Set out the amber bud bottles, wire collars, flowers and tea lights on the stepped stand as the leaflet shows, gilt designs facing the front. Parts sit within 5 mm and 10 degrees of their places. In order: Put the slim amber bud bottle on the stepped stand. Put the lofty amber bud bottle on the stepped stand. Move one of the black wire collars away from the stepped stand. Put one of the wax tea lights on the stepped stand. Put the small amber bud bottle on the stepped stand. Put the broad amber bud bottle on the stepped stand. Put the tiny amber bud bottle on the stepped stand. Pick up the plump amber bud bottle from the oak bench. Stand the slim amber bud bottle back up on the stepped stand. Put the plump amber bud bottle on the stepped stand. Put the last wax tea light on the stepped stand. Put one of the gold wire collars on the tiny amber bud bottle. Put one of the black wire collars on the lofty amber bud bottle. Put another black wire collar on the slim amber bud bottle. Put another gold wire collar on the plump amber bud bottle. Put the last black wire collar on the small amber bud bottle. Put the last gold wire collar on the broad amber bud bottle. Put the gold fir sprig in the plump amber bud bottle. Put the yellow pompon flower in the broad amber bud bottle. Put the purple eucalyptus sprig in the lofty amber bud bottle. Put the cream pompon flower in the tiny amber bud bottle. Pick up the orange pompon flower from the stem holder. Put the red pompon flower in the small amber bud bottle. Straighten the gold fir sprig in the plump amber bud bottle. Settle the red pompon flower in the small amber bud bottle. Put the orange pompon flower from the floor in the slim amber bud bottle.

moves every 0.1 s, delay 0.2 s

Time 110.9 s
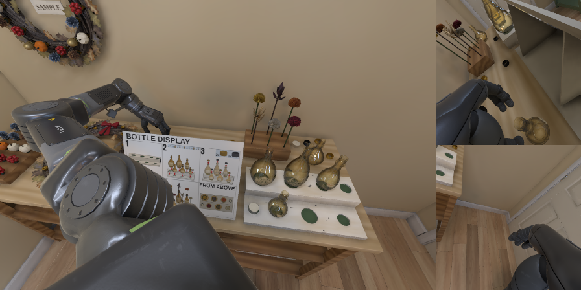C546 R630599187500600500566500575096t515488623i521606624m504606625r487607622l472604602e568573111 L435634391500600500401500513046t515484624i524423625m506422625r490460566l478461559e408565325 E553546

L501518500t500503500i500499500r500500501
L501510500m500499501l500500501
hold
L501499500
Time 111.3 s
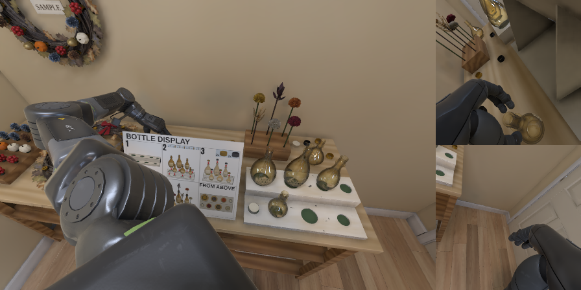C546 R630599187500600500566500575096t515488623i521606624m504606625r487607622l472604602e568573111 L435643391500600500401500513040t515479624i524425625m506424625r490460566l479461559e410566327 E553546

Lt500497500i500503500m500503500
Lt500491500i500508500m500508500
Lt500488500i500512500m500512500
Lt500489500i500512500m500512500
Lt500498499i500502499m500502499
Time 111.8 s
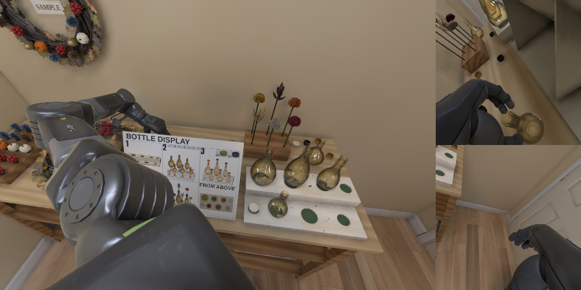C546 R630599187500600500566500575096t515488623i521606624m504606625r487607622l472604602e568573111 L435643391500600500401500513037t515479624i524427625m506427625r490460566l478461559e411566328 E553546

Lt501486496i499507498m500507497r500500498l501500499
Lt502474490i498512496m499513494r500500497l501500497
Lt502479493i499511497m500511496
Lt502481493i499510497m500511496r500500497
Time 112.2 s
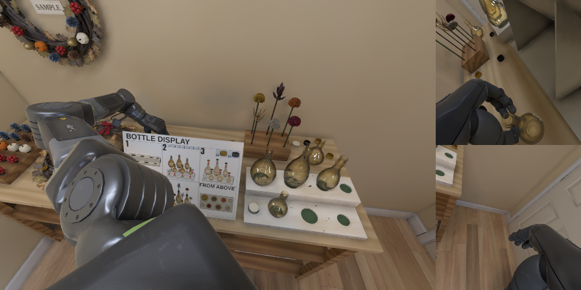C546 R630599187500600500566500575096t515488623i521606624m504606625r487607622l472604602e568573111 L435643391500600500401500513019t516470623i523436625m506436625r490460566l479461559e411566328 E553546

Lt502479492i498511496m500511495r500500497l501500498
Lt502477491i498513496m499513495l501500498
Lt502476491r500500497l500500498
Lm499514494r500500497l500500498
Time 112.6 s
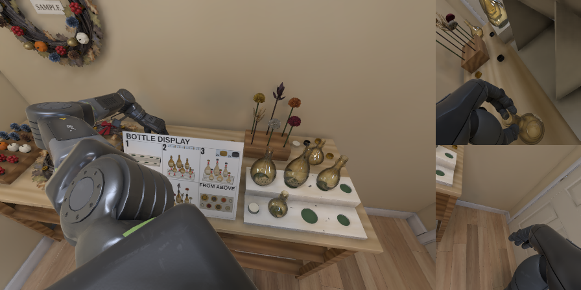C546 R630599187500600500566500575096t515488623i521606624m504606625r487607622l472604602e568573111 L435643391500600500401500513014t516467623i524438625m506437625r490460562l479461556e411566328 E553546

Lt503475490l500500498
Lt503476490m500513494r500499497l500499498
L501497500t503478492i497512496m500512495
L501492500l500499499
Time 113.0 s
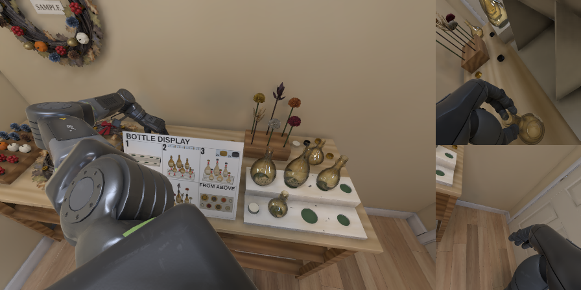C546 R630599187500600500566500575096t515488623i521606624m504606625r487607622l472604602e568573111 L435643391500600500401500513013t515467623i524438625m505438625r491460559l479461553e411566328 E553546

L502487500t502479492m500511495r499499499l500499499
L502480500i498512496
L501471500500501501500r499499499l500499499
L501462500
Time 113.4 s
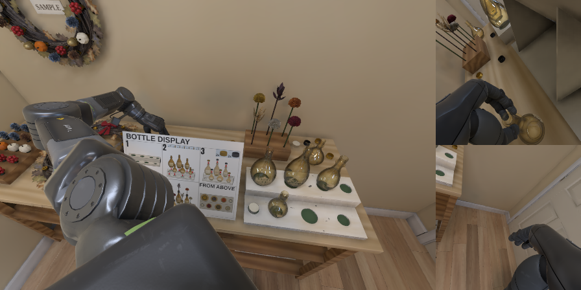C546 R630599187500600500566500575096t515488623i521606624m504606625r487607622l472604602e568573111 L435641391500600500401500513013t516467623i523438625m505439625r490459557l479459552e410566327 E553546

L502455500500501500500
L503450499500501500500t502480492i498511496r500499499
L504446499e496497496
L506442498499502500500
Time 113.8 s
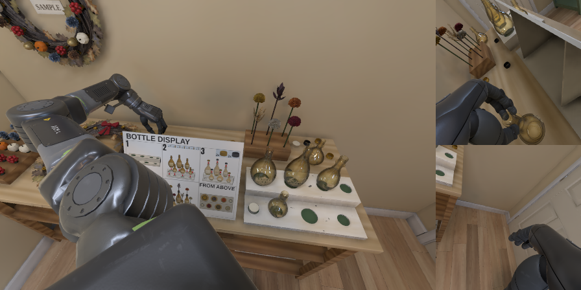C546 R630599187500600500566500575096t515488623i521606624m504606625r487607622l472604602e568573111 L435626391500600500401500514013t516467623i524438625m505438625r490458556l478458551e407563324 E553546

L509442497
L514444495499502500500
L519447493500502501500
L525451490500503500500t501479492i498512495
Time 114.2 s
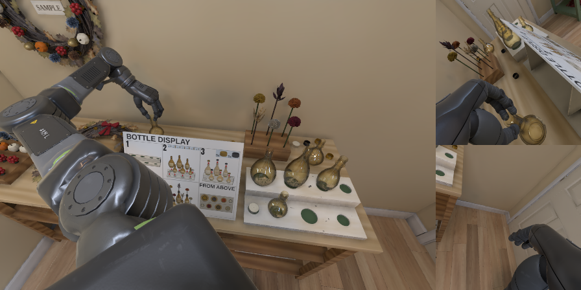C546 R630599187500600500566500575096t515488623i521606624m504606625r487607622l472604602e568573111 L437604390500600500401500516013t516467623i524438625m505439625r490457556l478458551e406561323 E553546

L531456487
L537461485499503500500
L542467483499503501500t502477491i498513495m500511495
L547474481500503500500t502476490i498514495m500512495
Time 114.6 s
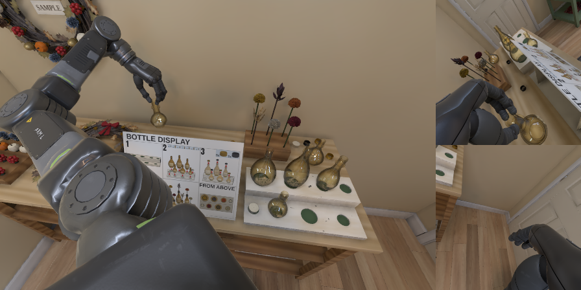C546 R630599187500600500566500575096t515488623i521606624m504606625r487607622l472604602e568573111 L446584386500600501402500519013t516467623i524438625m505439625r490457556l478458551e407559324 E553546

L551479479500503500500t502475490
L552483478500503499500e509500510
L554486477499503499500t502476490
L554489477499503499500
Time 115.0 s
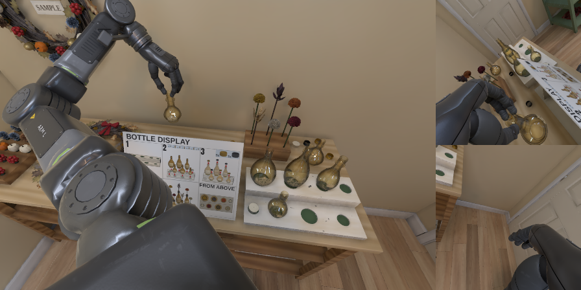C546 R630599187500600500566500575096t515488623i521606624m504606625r487607622l472604602e567573111 L464573379499600501403499523013t516466623i524438625m506439625r490457556l478458551e409557327 E553546

L555492477500503500500t501477491m500511495
L556493477500503500500
L556494477500503500500
L556495477500503499500t502478492i497513496
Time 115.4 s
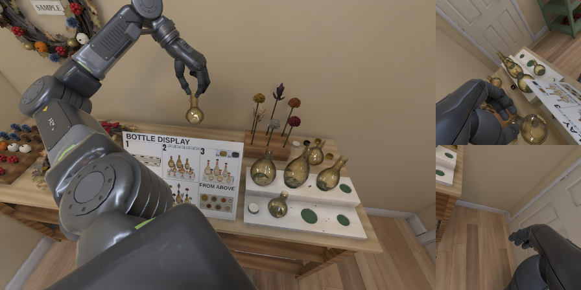C546 R630599187500600500566500575096t515488623i521606624m504606625r487607622l472604602e567573111 L485569369499600500404499527013t516466623i524438625m506439625r490457556l478458551e414555333 E553546

L556496477500503499500t502479492i497512496
L555498477500503499500m500510496
L554500477500503500500t502480492
L554502477500504500500t502480493i498511496m500509496
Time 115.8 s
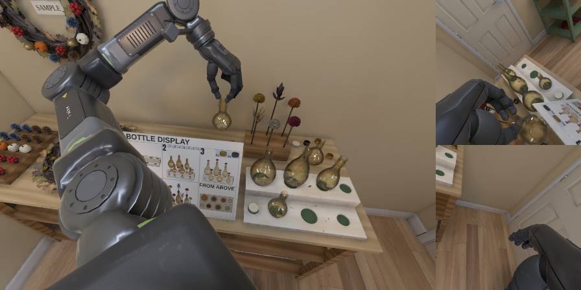C546 R630599187500600500566500575096t515488623i521606624m504606625r487607622l472604602e567573111 L507567360500600500405499531013t515467623i524438625m506439625r490457556l478458551e424552341 E553546

L555503477500504499500t501481493e539489518
L555504478500503499500e540489516
L555505477500503499500e542488514
L554507477500503500500e546490512
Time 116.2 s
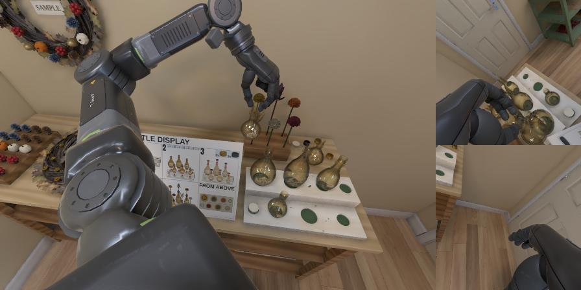C546 R629599187500600500566500575096t515488623i521606624m504606625r487607622l472604602e567573111 L529568350499600500407499536013t515467623i524438625m506439625r490457556l478458551e438548349 E553546

L554508477500503500500
L553509478500503499500
L554511478500503499500t502480493i498512496
L554513478500503499500
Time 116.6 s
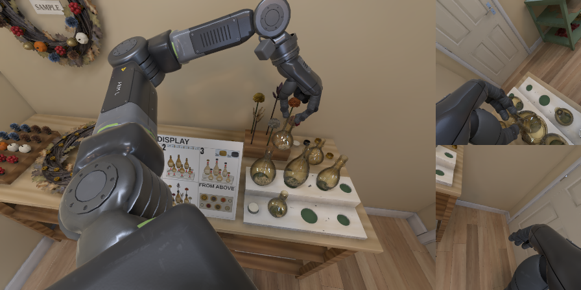C546 R629599187500600500566500575096t515488623i521606624m504606625r487607622l472604602e567573111 L551570340499600500409499540013t515467623i524438625m506439625r490457556l478458551e457543354 E553546

L553514478500503499500
L552515478500503499500e551500495
L551517479500503499500e549501492
L548519480500503499500e548502489
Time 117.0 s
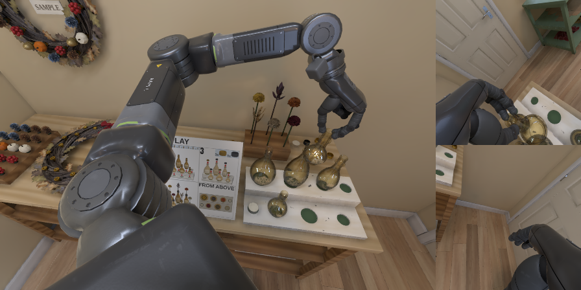C546 R629599187500600500566500575096t515488623i521606624m504606625r487607622l472604602e567573111 L573575331499600500411499545013t515467624i524438625m506439625r490457556l478458551e478542355 E553546

L546525481500503500500t502481493i498511496m500508496
L543528483500503499500
L539534485500503499500
L534539487501502499500
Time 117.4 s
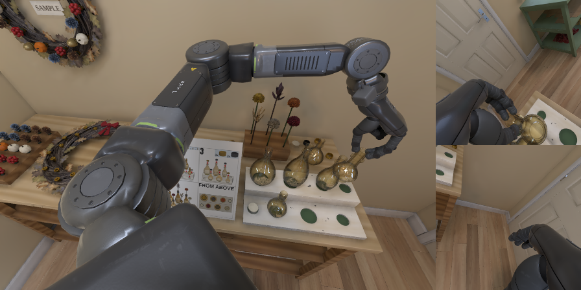C546 R629599187500600500566500575096t515488623i521606624m504606625r487607622l472604602e566573111 L593584322499600500413499549013t515467624i524438625m506439625r490457556l478458551e498544351 E553546

L529544489501502499500t502480492i497512495m500509496
L522548492500502499500e524525486
L516551495500502499500e517525488
L511552496t502477491i498513495m500510496
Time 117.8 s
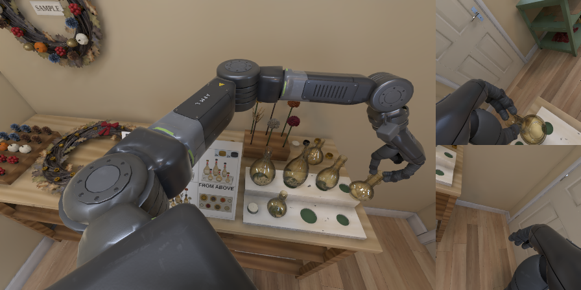C546 R629599187500600500566500575096t515488623i521606624m504606625r487607622l472604602e566573111 L608600316499600500415499552013t515467624i524438625m506439624r490457556l478458551e513552345 E553546

L506550498500501499500t503475490i498515495m500511495
L503545499500501499500t503474489m500512495
L501539500
L500531500501501500500t503475490
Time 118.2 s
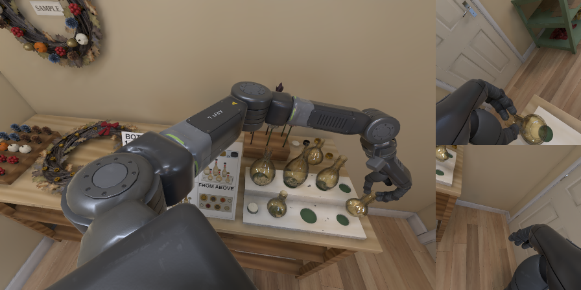C546 R629599187500600500566500575096t515488623i521606624m504606625r487607622l472604602e566573111 L614621313499600500416500554013t515467623i524438625m506439625r490457556l478458551e519563340 E553546

L499523500t502477490m500511495
L499514500t502478492i497514495e502505497
L499508501t502479492i497513495m500510496e502502498
L499503501t502480492i497512495m500509496e501501499
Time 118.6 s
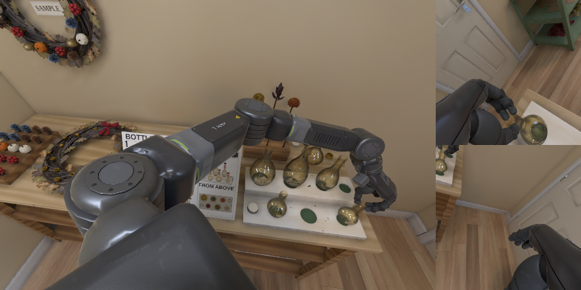C546 R629599187500600500566500575096t515488623i521606624m504606625r487607622l472604602e566573111 L615635313499600500416499555013t515467623i524438625m506439625r490457556l478458551e520572337 E553546

Lt502481493i498512496e501502499
Li498511496m500508497
Lt502479492i498513495m500509496
Lm500510496
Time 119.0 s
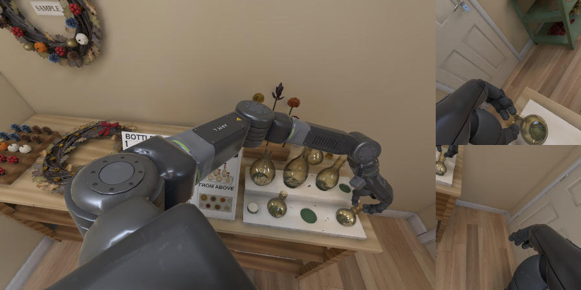C546 R629599187500600500566500575096t515488623i521606624m504606625r487607622l472604602e566573111 L615637313500600501416499555014t515467623i523438625m506439625r490457556l478458551e521572337 E553546

hold
L499500501500498500500
L500500501500496500500
L500500501500495500500
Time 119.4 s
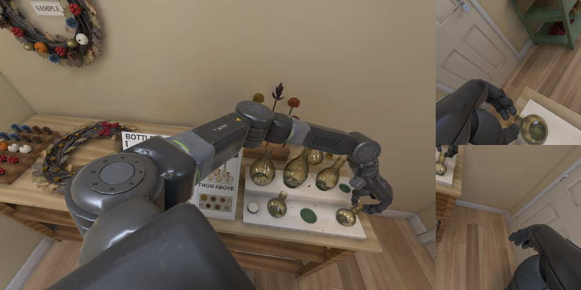C546 R629599187500600500566500575096t515488623i521606624m504606625r487607622l472604602e566573111 L615637313500600501416499555013t515467623i524438625m507439625r490457556l478458551e521573337 E553546

L500500501500494500500
L500501502500494499500
L500502502500495499500
L500505501500497500500
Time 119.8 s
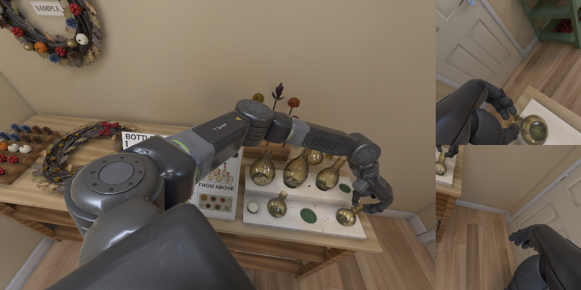C546 R629599187500600500566500575096t515488623i521606624m504606625r487607622l472604602e566573111 L615637314500600501412499548013t515467623i524438625m507439625r490457556l478458551e520572337 E553546

L499507501
hold
Lt504479492i498514495m499511495
Lt504477491i497515495m499512495
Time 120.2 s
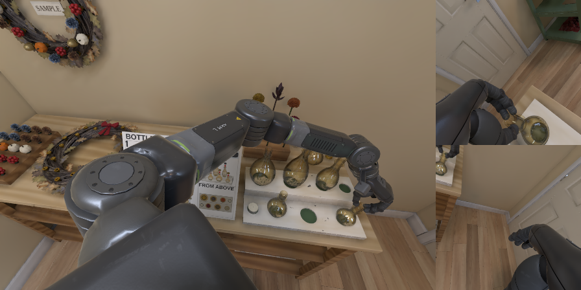C546 R629599187500600500566500575096t515488623i521606624m504606625r487607622l472604602e566573112 L616638314501600500411500545013t515466623i524438625m507438625r490457556l478458551e521572337 E553546

Lm499513494
Li497515494
L497505501
L497502501
L497500502
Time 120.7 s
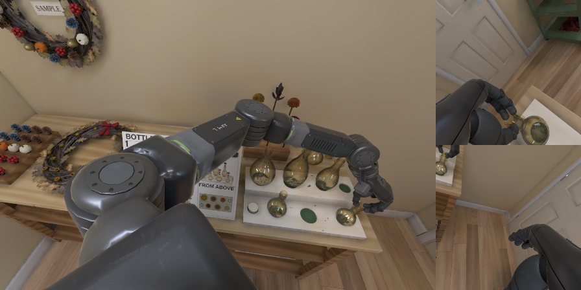C546 R629599187500600500566500575096t515488623i521606624m504606625r487607622l472604602e566573112 L616638314501600501411500545013t515466623i524438625m506438625r490457556l478458551e520572337 E553546

L498499502t505476490
L499499501
L499498500
hold
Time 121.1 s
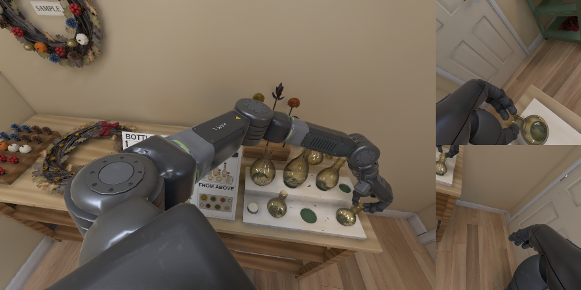C546 R629599187500600500566500575096t515488623i521606624m504606625r487607622l472604602e566573111 L615637314500600501411500545013t515466623i524438625m506439625r490457556l478458551e520572337 E553546

Lt503477491m500511495
hold
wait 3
L498498501t502478492i497514495m500510496e500496501
L497498500
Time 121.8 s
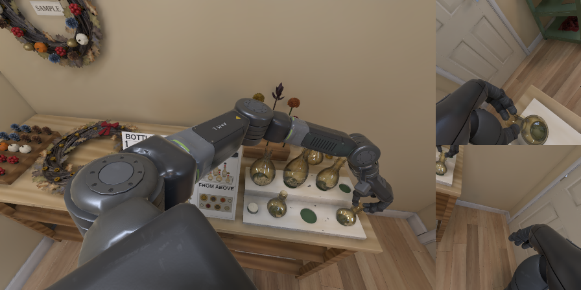C546 R629599187500600500566500575096t515488623i521606624m504606625r487607622l472604602e566573111 L615637314500600501411499545013t516467623i524438625m506439625r490457556l478458551e520572337 E553546

hold
L498499500
Lt502479492i498513495m499509496
Lt502480492
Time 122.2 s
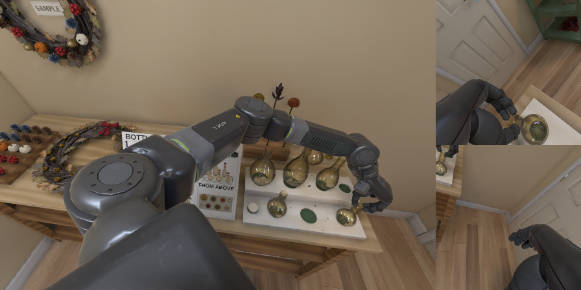C546 R629599187500600500566500575096t515488623i521606624m504606625r487607622l472604602e566573111 L615637314500600501411500545014t516467624i523438625m507439625r490457556l478458551e520570338 E553546

Lt502481493i498512496
L500498501t502480492
L500497501t502479492i497514495
L501497500
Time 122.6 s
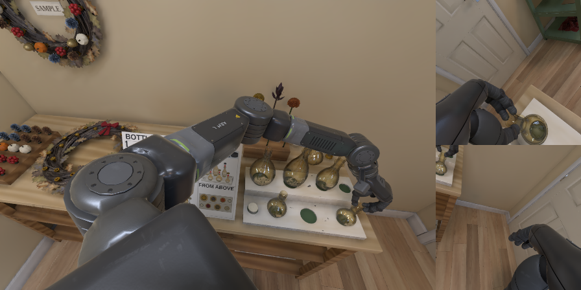C546 R629599187500600500566500575096t515488623i521606624m504606625r487607622l472604602e566573111 L615637314500600501411500545013t516467624i524438625m506439625r490457556l478458551e520571338 E553546

hold
hold
L499499501t502478492m500510496
L499500501
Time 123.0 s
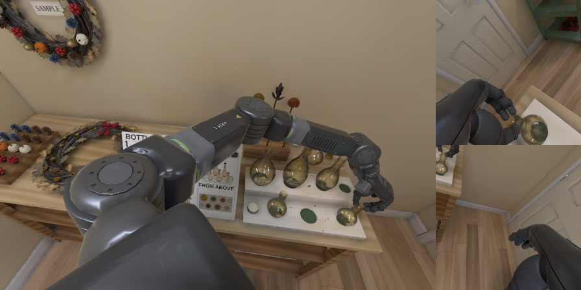C546 R629599187500600500566500575096t515488623i521606624m504606625r487607622l472604602e566573111 L615636314500600501411500545013t516467623i523438625m506439625r490457556l478458551e520570337 E553546

L499502501
L499503500
L499502500
Lt501479492i498514495m500509496
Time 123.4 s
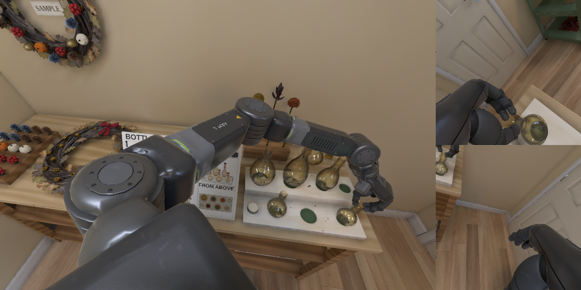C546 R629599187500600500566500575096t515488623i521606624m504606625r487607622l472604602e566573111 L616637314500600501411500545013t516467624i523438625m505439625r490457556l478458551e520571337 E553546

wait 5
L499500501
L499501501t500485495i499510497m500506497
Lt500495498i500503499m500502499
Lt500501500i500499500m500499500
Lt500501500m500499500
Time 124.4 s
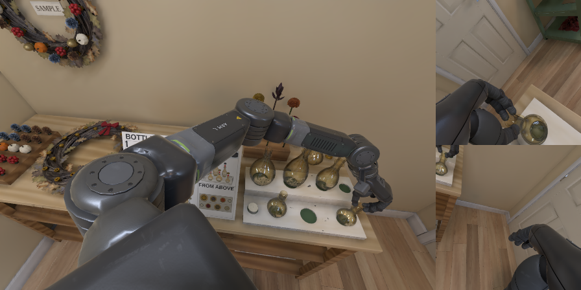C546 R629599187500600500566500575096t515488623i521606624m504606625r487607622l472604602e566573111 L616638314500600501411500545013t516467624i523438625m505439625r490457556l478458551e520571337 E553546

Lt500501500i499498500m500498500
Lt500502500i499498500m500497500
Lt500506500i500494500m500493500r500501501l500501501
Lt500513500i501488500m500488500r500503503
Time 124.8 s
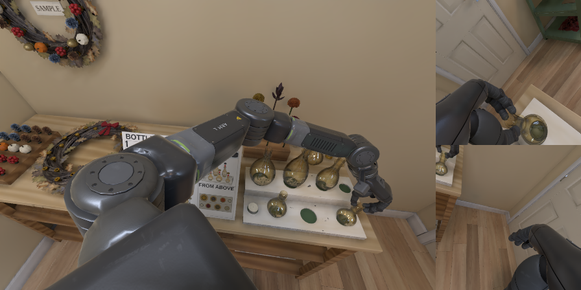C546 R629599187500600500566500575096t515488623i521606624m504606625r487607622l472604602e566573111 L616638314500600501411500545018t516470624i523436625m505438625r490457556l478458551e520572337 E553546

Lm501489500r500500505l501502505
Lr500501504l501501504
Lt499503500r500500507
Lr500501505l501502503
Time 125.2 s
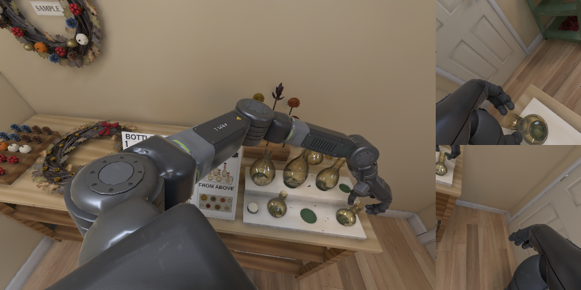C546 R629599187500600500566500575096t515488623i521606624m504606625r487607622l472604602e566573111 L615638314500600501411500545039t516480624i523426625m505427625r490459558l478460553e520572337 E553546

Lr500500504l501501503
Lr500500502
hold
Ll500500501
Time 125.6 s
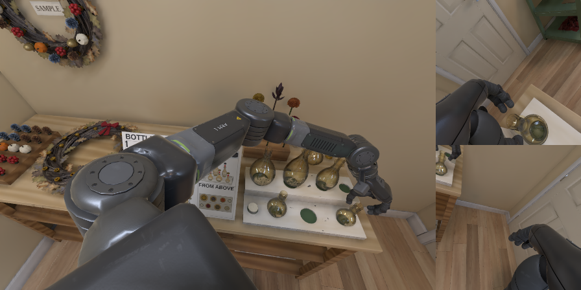C546 R629599187500600500566500575096t515488623i521606624m504606625r487607622l472604602e566573111 L616638314500600501411500545044t515483624i524424625m506424625r490460565l479462558e520572337 E553546

Ll500500501
hold
L499493500
L499483500
L495472503500498500500
L486467509499496500500
L475465515499494500500e475475522
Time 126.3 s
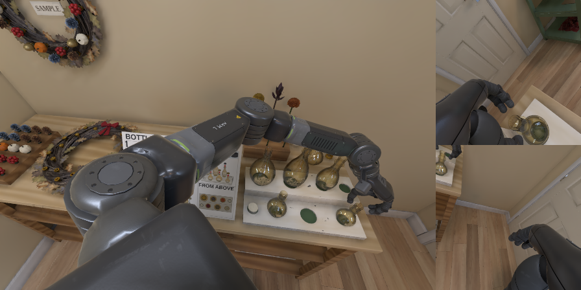C546 R629599187500600500566500575096t515488623i521606624m504606625r487607622l472604602e566573111 L616635314500600501411500545044t515483624i524424625m506424625r490460566l479461559e520570338 E553546

L465466521500492500500e463472526
L459467524500491500500e459473525
L456467525500490500500
L457468525499490501500
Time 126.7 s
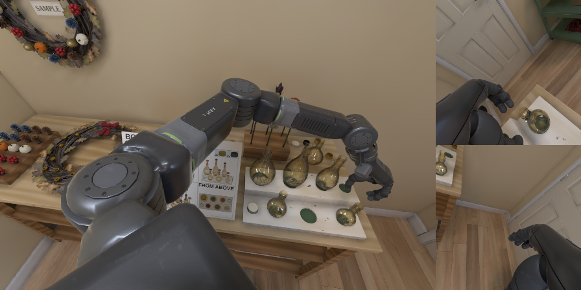C546 R629599187500600500566500575096t515488623i521606624m504606625r487607622l472604602e566573111 L607622319500600500407500538044t515483624i524423625m506424625r490460566l479461559e510561346 E553546

L457467525499490501500
L459468525500490501500
L458467525500490500500
L457467526500490500500e453485505
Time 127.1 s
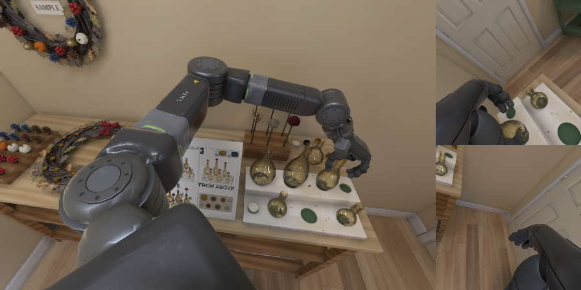C546 R629599187500600500566500575096t515488623i521606624m504606625r487607622l472604602e567573111 L590609329500600500403500524044t515483624i524423625m506424625r490460566l479461559e491552354 E553546

L457467526499490501500e454485502
L458468526499490501500
L458469525500490501500
L458468525500489500500
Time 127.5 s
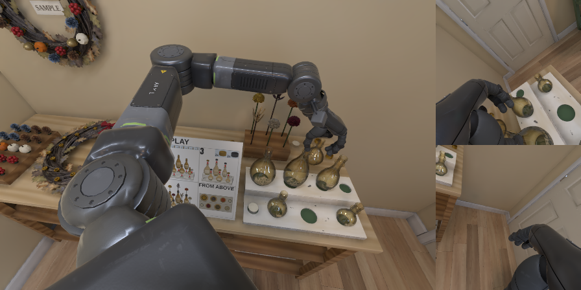C546 R629599187500600500566500575096t515488623i521606624m504606625r487607622l472604602e567573111 L573596339501600500400501510044t515483624i524423625m506424625r490460566l479461559e472546356 E553546

L459468525500489500500
L459467526500490501500
L458467526500490501500
L459468525499490501500
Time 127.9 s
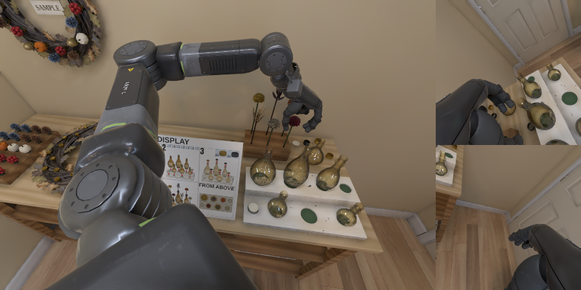C546 R629599187500600500566500575096t515488623i521606624m504606625r487607622l472604602e567573111 L556583349501600500400501495044t515483624i524423625m506424625r490460566l479461559e454545354 E553546

L460469525499490501500
L466473522500492501500
L474479517500494500500
L484487511500496500500
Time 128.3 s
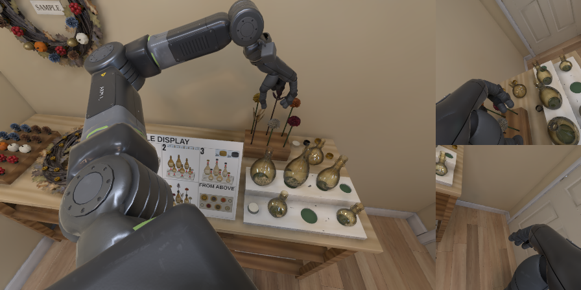C546 R629599187500600500566500575096t515488623i521606624m504606625r487607622l472604602e567573111 L539570359500600499402500480044t515483624i524423625m506424625r490460566l479461559e441545350 E553546

L493494505
hold
hold
hold
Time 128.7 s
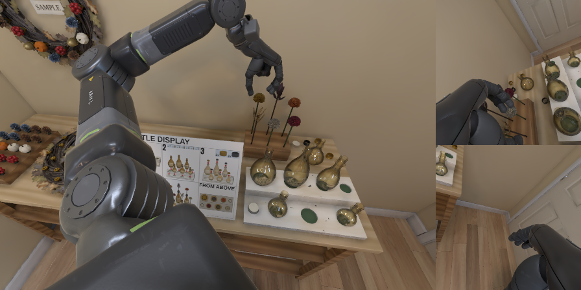C546 R630599187500600500566500575096t515488623i521606624m504606625r487607622l472604602e567573111 L531564364501600500403501474044t515483624i524423625m506424625r490460566l479461559e437546348 E553546

hold
L502500501
hold
L502500501
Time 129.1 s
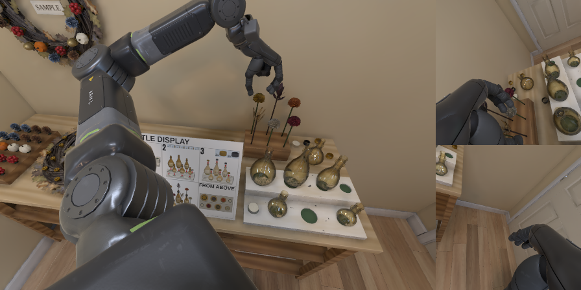C546 R629599187500600500566500575096t515488623i521606624m504606625r487607622l472604602e567573111 L531564364501600500403501474044t515483624i524423625m506424625r490460566l479461559e437546348 E553546

hold
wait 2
B500499501
B499497504
B498494508
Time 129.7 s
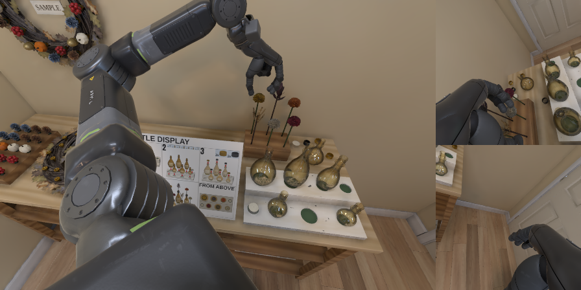C546 R629599187500600500566500575096t515488623i521606624m504606625r487607622l472604602e567573111 L532564364501600500403501474044t515483624i524423625m506424625r490460566l479461559e437546349 E553546

B497490513
B496487518
B495483523
B494480527
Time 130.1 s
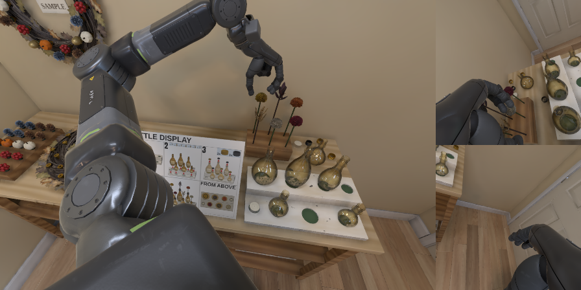C546 R630599187500600500566500575096t515488623i521606624m504606625r487607622l472604602e567573110 L532564364501600499403501474044t515483624i524423625m506424625r490460566l479461559e437546348 E553546

B493477532
B492475536
B492471540
B491467545
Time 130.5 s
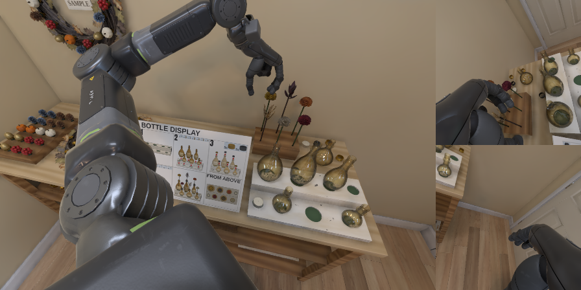C546 R629599187500600500566500575096t515488623i521606624m504606625r487607622l472604602e567573111 L532564364501600500403501474044t515483624i524423625m506424625r490460566l479461559e437546348 E553546

B490464549
B489461553
B489458556
B488456560
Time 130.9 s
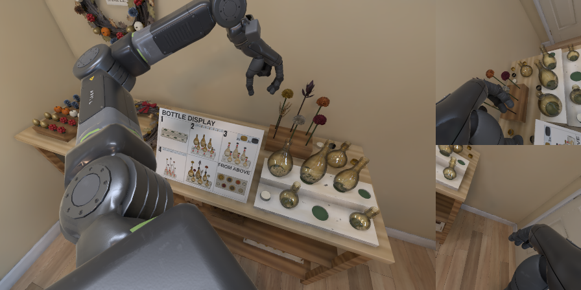C546 R630599187500600500566500575096t515488623i521606624m504606625r487607622l472604602e567573111 L532564364501600500403501474044t515483624i524423625m506424625r490460566l479461559e437546348 E553546

L502500500 B487454563
B487452566
B487448570
B486446573
